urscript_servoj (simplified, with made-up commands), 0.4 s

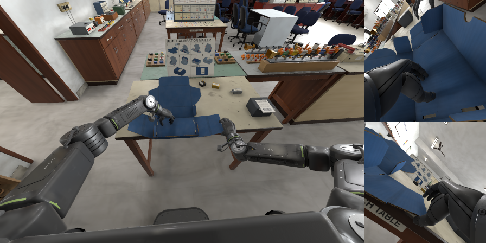R joints 56 61 -103 108 -39 -57 121, 535 -259 36, 63 1 -77, 77 1 63, 50, tips 13 7 104, 18 70 105, 3 70 105, -10 70 102, -23 72 92. L joints 64 18 -76 54 90 -57 -48, 601 57 17, -3 9 -100, -27 96 9, 39, tips 13 -13 105, 18 -65 105, 4 -65 105, -11 -66 102, -23 -68 91. Torso joints 777. Base. Head -4 50. Camera 127 -6 593, 64 -4 -77, -7 -100 0
right: servoj([0.9740, 1.0624, -1.8000, 1.8924, -0.6819, -0.9968, 2.1066])
right: rq_move(97)
right: set_thumb([0.013, 0.007, 0.104])
right: set_index([0.018, 0.070, 0.105])
right: set_middle([0.003, 0.070, 0.105])
right: set_ring([-0.010, 0.070, 0.102])
right: set_little([-0.023, 0.072, 0.092])
left: servoj([1.1179, 0.3202, -1.3201, 0.9507, 1.5758, -0.9950, -0.8401])
left: rq_move(131)
left: set_thumb([0.013, -0.013, 0.105])
left: set_index([0.018, -0.065, 0.105])
left: set_middle([0.004, -0.065, 0.105])
left: set_ring([-0.011, -0.066, 0.102])
left: set_little([-0.023, -0.068, 0.091])
set_torso([0.777])
set_base([0.000, 0.000, 0.0000])
set_head([-0.0693, 0.8721])

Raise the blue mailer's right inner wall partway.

right: servoj([1.2302, 1.1214, -1.8042, 2.1167, -0.3090, -0.9011, 1.7944])
right: rq_move(103)
right: set_thumb([0.013, 0.010, 0.104])
right: set_ring([-0.010, 0.071, 0.102])
left: servoj([1.1135, 0.3036, -1.3315, 0.9204, 1.5669, -0.9964, -0.8464])
left: rq_move(116)
left: set_index([0.018, -0.073, 0.106])
left: set_middle([0.004, -0.066, 0.105])
set_torso([0.776])
